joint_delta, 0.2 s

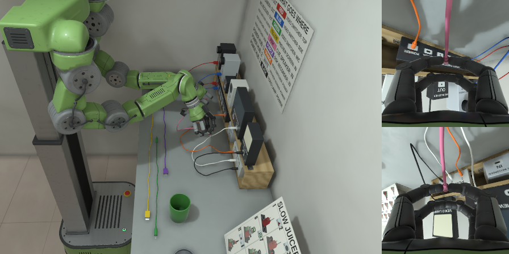R joints -28 -23 78 52 2 -105 -3, 560 -91 172, 51 -30 -80, 51 86 0, 6, tips 18 -10 130, 18 12 130, -18 6 129, -18 -5 129. L joints -9 -25 64 60 -10 -79 -20, 594 241 113, 58 40 -71, -56 83 1, 6, tips 19 12 131, 18 -11 131, -18 -6 129, -18 5 129. Torso joints 803. Base. Camera 323 -1018 1070, 12 73 -68, 99 -8 9

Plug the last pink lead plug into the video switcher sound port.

R468479474532460582426494t500510493i499483489m500486491r500514490 L555519436487481681348494t500484488i500525480m500521483r500479484 B500500500
